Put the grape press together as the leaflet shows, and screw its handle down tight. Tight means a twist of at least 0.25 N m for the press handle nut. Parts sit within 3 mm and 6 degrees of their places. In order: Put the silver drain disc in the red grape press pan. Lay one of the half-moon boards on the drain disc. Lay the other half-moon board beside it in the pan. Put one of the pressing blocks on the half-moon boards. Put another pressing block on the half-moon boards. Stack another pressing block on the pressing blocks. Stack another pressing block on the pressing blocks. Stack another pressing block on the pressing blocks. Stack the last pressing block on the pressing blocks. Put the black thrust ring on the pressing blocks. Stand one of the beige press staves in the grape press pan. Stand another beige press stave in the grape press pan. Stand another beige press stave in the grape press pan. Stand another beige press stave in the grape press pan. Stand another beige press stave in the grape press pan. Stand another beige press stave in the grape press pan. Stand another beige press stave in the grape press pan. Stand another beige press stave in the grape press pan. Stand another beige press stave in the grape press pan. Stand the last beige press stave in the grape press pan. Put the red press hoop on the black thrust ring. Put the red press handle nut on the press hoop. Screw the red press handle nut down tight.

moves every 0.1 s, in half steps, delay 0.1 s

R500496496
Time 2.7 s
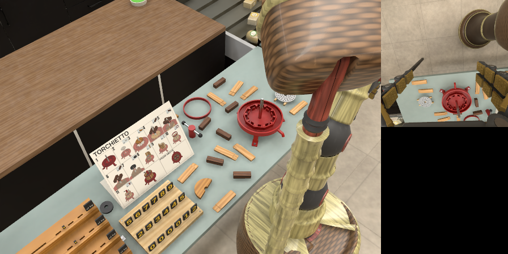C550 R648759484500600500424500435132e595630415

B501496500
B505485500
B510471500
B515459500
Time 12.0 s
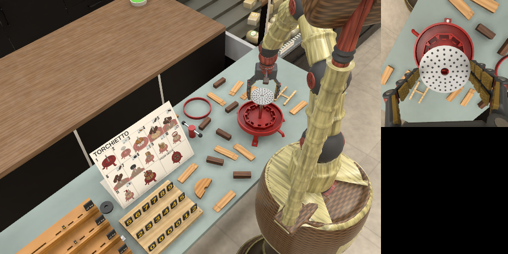C550 R569803548500600500401500511107e581649487

hold
hold
hold
R502510494500498498500
R505526490
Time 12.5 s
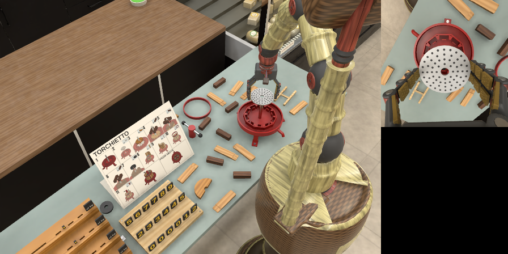C550 R569803548500600500401500511107e581649486

R503540492
R500548496
R500562496
R500570496
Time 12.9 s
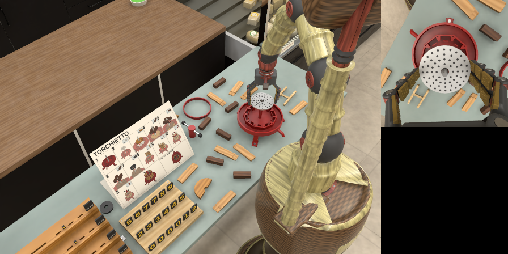C550 R570812547501600500401501510107e580654491

R500574498
R500570498
R500554496
R500538496502500500511
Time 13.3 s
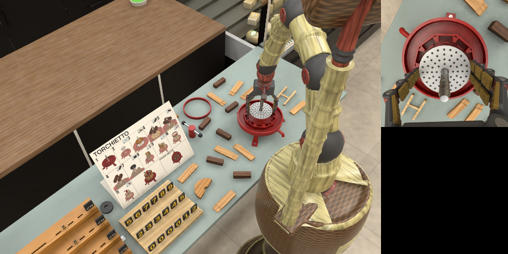C550 R570830547501600499401501510107e578667502

R500516496
hold
hold
hold
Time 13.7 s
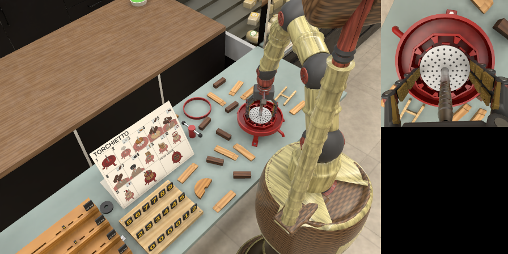C550 R570834547500600500401500510111e578669503

hold
R500496498
hold
hold
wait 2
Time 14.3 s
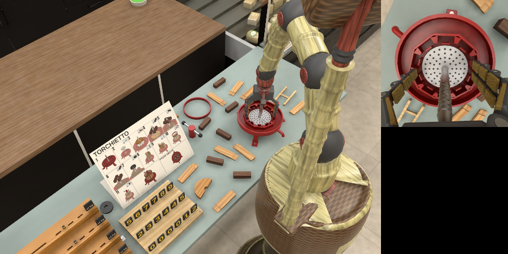C550 R570834547501600500401501510119e578669503

hold
R502498498
hold
R500496498
hold
R500492498
R500472496
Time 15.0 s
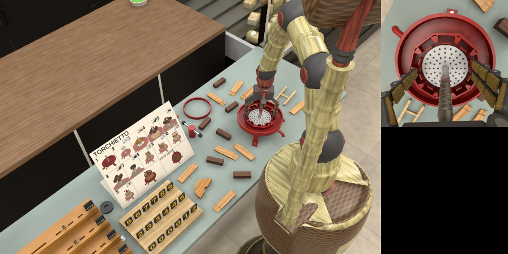C550 R570834547501600500401501510119e578669503

R498450494500500500505
R486446479500494500500
R469460459498486500500
R447484432498476500500
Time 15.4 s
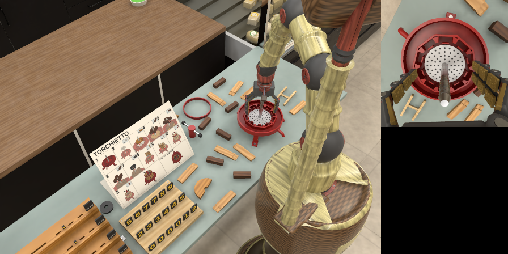C550 R569826546500600500400500508119e578663498

R431504410498470500500
R424514398498466500500
R424516396498464500500
R426516396498464502500
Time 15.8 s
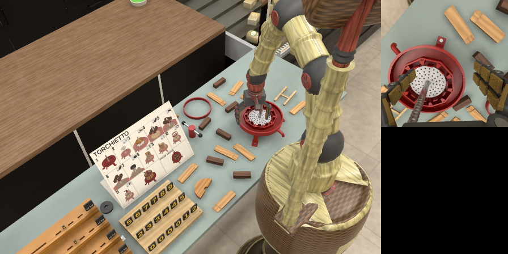C550 R555826529501600499401501488124e568660491

R426514396498464502500
R426514396498464502500
R424514396498464502500
R424516396498464502500
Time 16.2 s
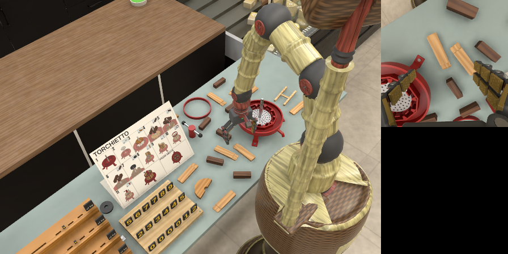C550 R539830507502600499408501462123e555660482

R424516398498464502500
R426518398498464502500
R426518398498464502500
R426520398498464504500
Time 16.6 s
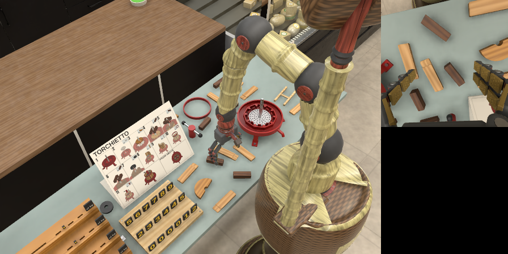C550 R522833486503600499421502438124e539662470

R428520400498464504500
R433518407500466504500
R438514419500472504500
R457510438500480504500
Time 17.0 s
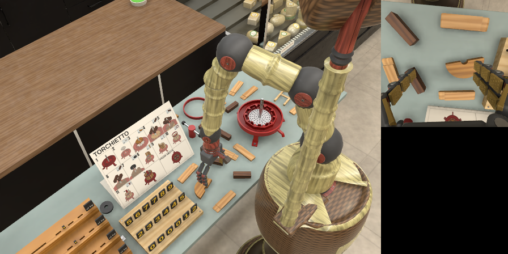C550 R505838463502600501442501418124e523667452

R471504460498486504500
R487500481498492502500
hold
R502498500
